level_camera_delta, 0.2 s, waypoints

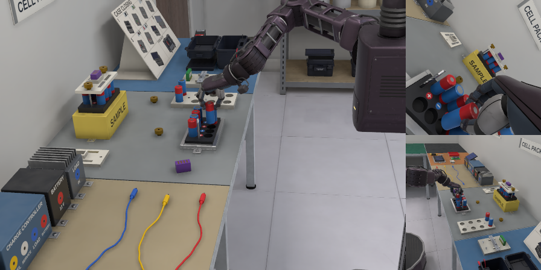R -17 685 1501, -16 96 25, -97 -20 15, 19, tips 12 22 105, 21 54 106, 5 54 105, -8 35 47, -18 35 43. Base. Camera 1562, -3 46 89, 100 5 0

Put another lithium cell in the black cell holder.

R500510500500500500486t502519494i498488496m500492497r500499501l500500500 B500500500
